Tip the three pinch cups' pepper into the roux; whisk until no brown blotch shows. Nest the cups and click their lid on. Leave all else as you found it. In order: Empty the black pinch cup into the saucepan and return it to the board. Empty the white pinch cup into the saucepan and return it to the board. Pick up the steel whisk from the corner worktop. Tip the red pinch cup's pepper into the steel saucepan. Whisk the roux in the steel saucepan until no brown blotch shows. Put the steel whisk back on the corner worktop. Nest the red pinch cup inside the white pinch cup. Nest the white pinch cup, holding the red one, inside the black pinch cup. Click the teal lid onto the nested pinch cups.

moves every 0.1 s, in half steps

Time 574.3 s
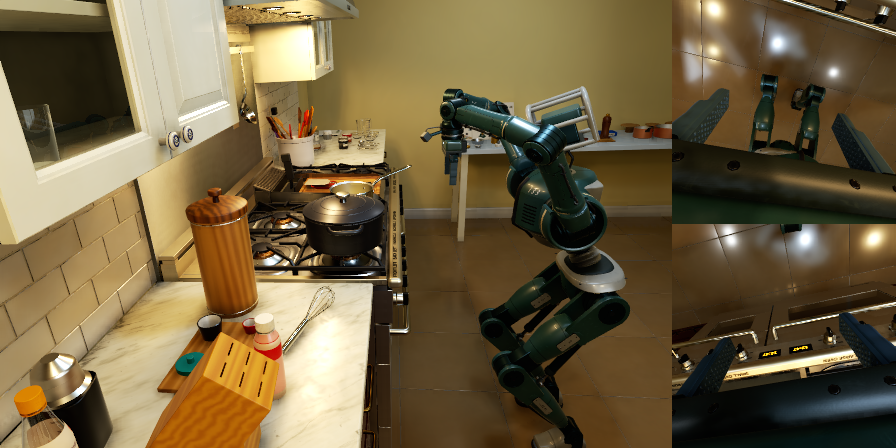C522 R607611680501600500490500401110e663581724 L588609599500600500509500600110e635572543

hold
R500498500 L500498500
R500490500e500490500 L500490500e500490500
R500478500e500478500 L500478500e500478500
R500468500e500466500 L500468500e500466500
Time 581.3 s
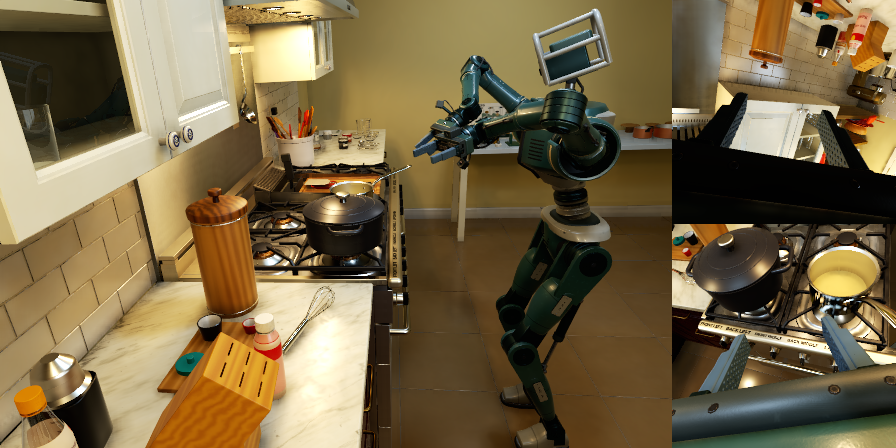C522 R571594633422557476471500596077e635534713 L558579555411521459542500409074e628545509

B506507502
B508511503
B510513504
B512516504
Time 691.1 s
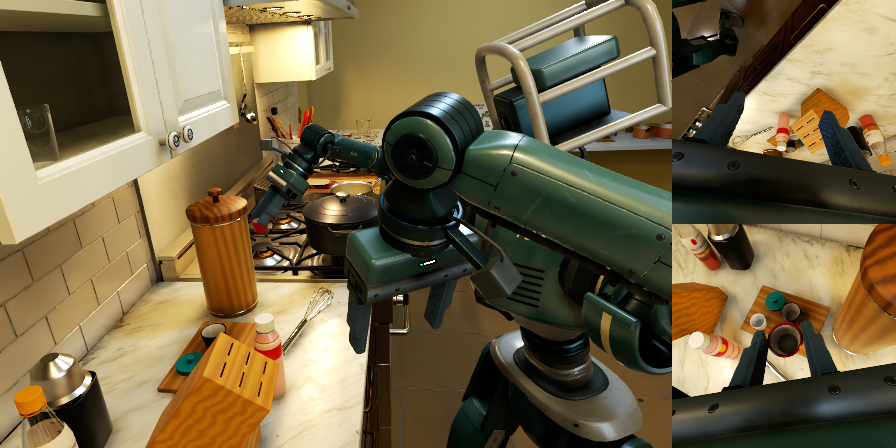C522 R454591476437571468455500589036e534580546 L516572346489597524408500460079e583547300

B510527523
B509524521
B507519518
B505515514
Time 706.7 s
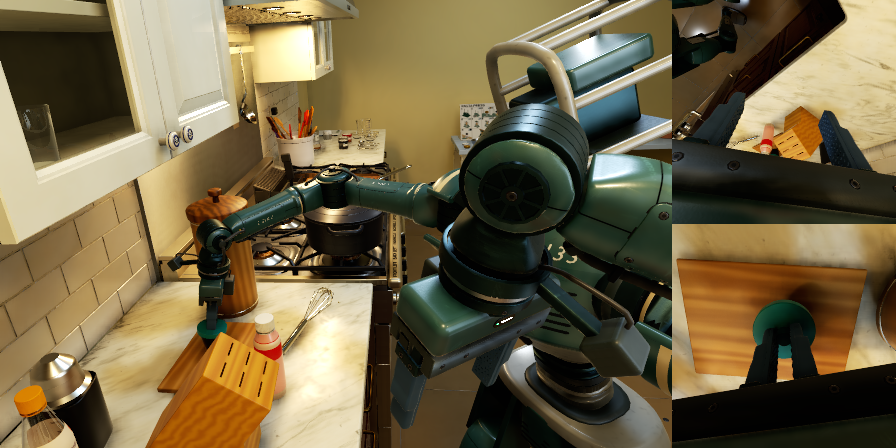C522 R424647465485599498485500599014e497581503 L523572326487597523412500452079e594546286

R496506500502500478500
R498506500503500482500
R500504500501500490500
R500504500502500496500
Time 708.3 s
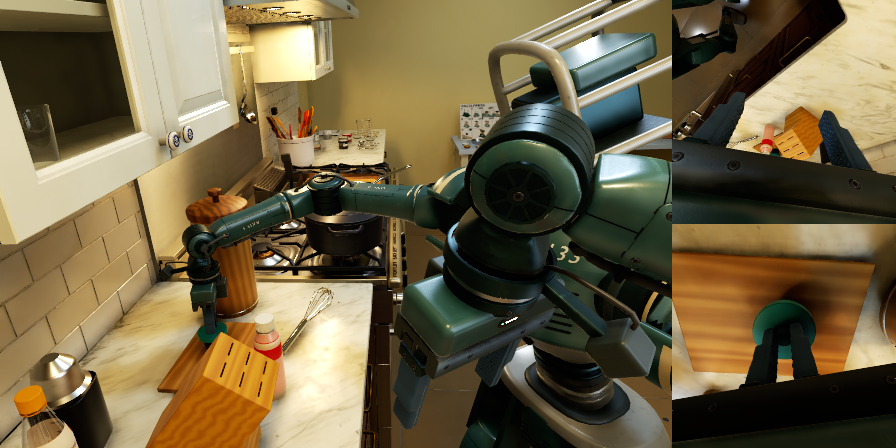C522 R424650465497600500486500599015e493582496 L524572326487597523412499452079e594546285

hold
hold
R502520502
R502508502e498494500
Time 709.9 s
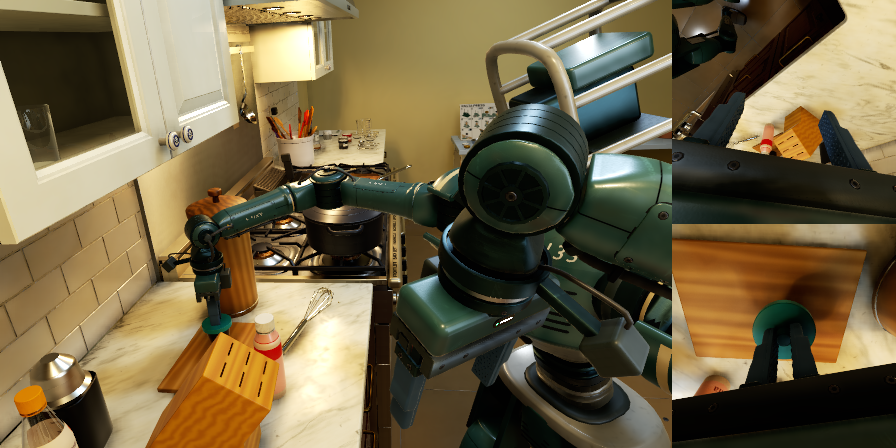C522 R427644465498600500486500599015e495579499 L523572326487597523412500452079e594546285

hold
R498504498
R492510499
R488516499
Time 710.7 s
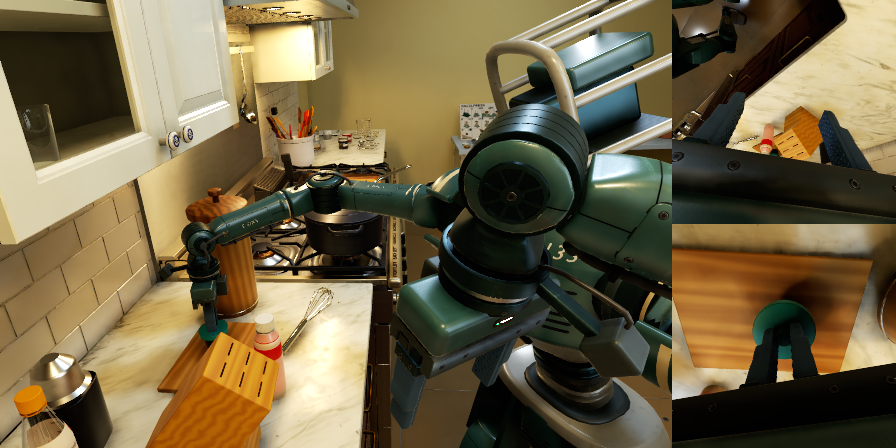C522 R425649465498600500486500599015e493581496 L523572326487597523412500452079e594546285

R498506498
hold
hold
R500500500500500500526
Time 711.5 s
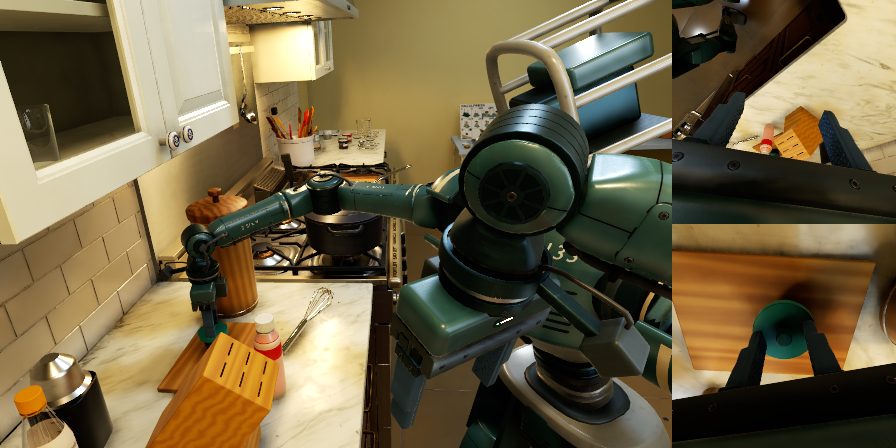C522 R424649465498600500486500599041e492581496 L523572326487597523412500452079e594546285

R502480500
R502454502500500500512
R506432503
R515424507500500500536
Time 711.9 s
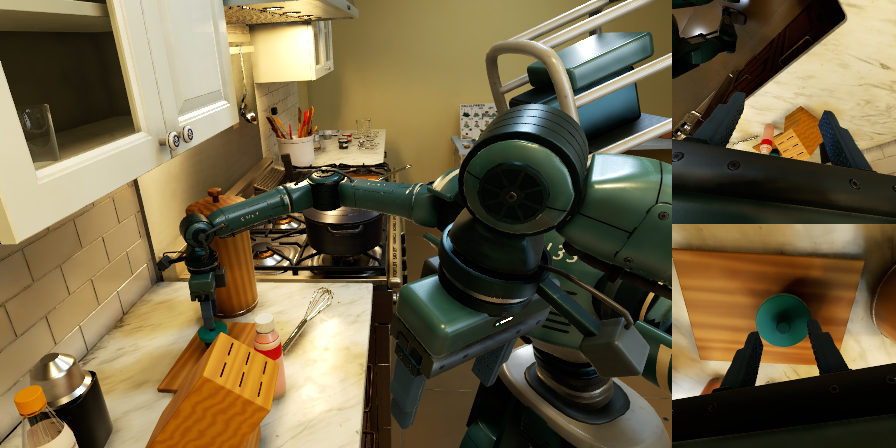C522 R425642465498600500485500599052e493579497 L523572326487597523412500452079e594546285

R531422515
R546428520
R538452519
R517480509
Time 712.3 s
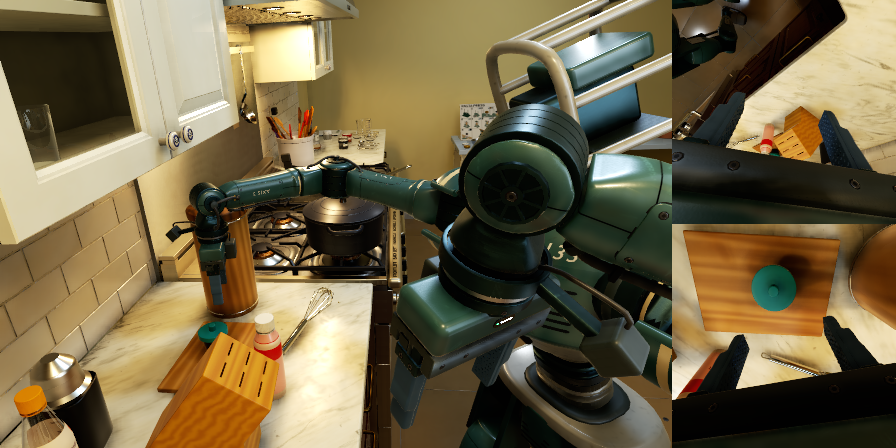C522 R432627468498600500486500599080e499575505 L523572326487597523412500452079e594546285

hold
hold
hold
hold
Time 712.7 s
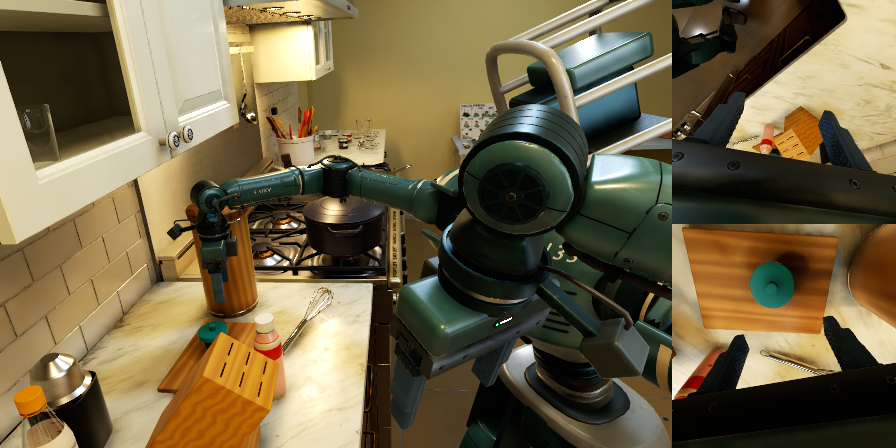C522 R432627468498600500486500599080e499575505 L523572326487597523412500452079e594546285

hold
hold
hold
hold
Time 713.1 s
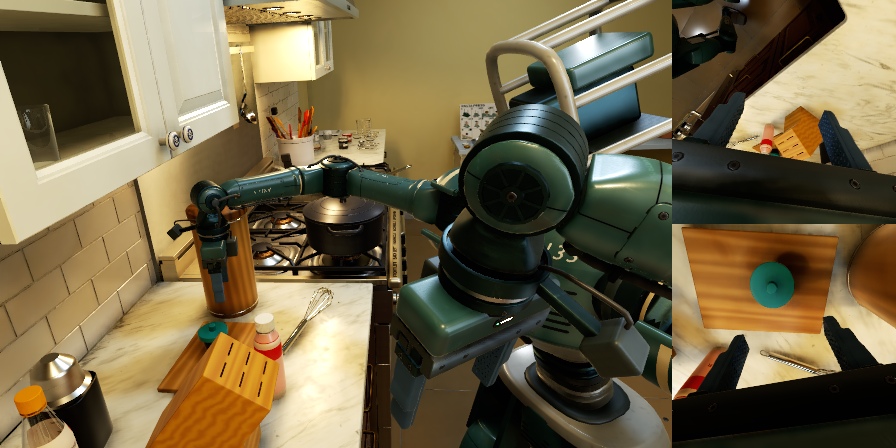C522 R432627469498600500486500599080e499575505 L523572326487597523412500452079e594546285

hold
hold
hold
hold
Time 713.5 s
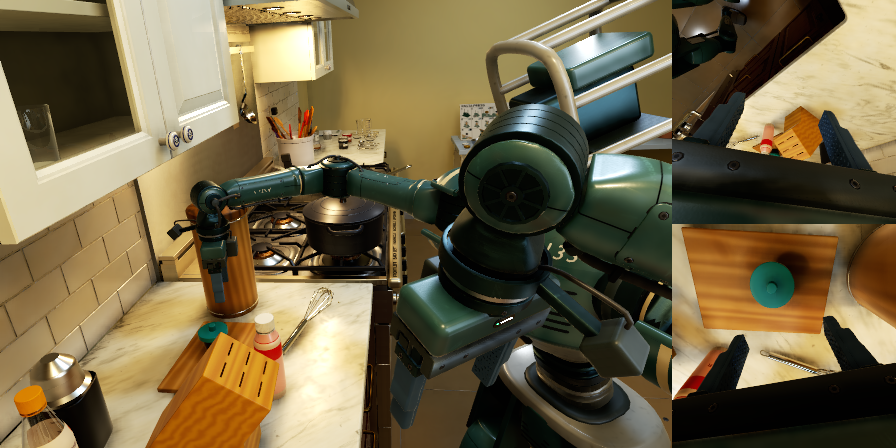C522 R432627468498600500486500599080e499575505 L523572326487597523412500452079e594546285

hold
hold
hold
hold
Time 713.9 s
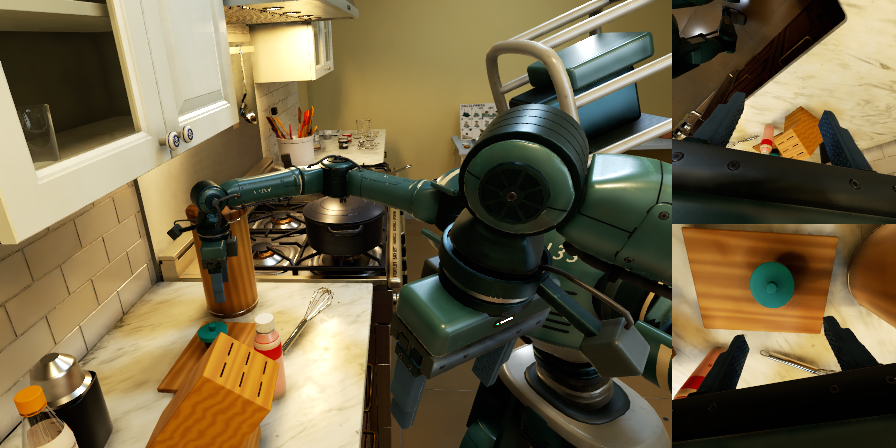C522 R432627468498600500486500599080e499575505 L523572326487597523412500452079e594546285

done
